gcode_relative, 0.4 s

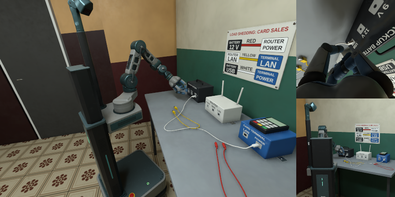R 567 -130 94, 33 -66 -68, 31 -60 74, 13, tips 0 -20 158, -23 0 97, 0 12 158, 15 0 128. Base. Camera -264 -824 497, 51 77 -39, 81 -58 -10

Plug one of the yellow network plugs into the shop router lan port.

G91 G1 X-34.2 Y-11.3 Z-7.2 A19.5 B6.0 C17.4 S13.1
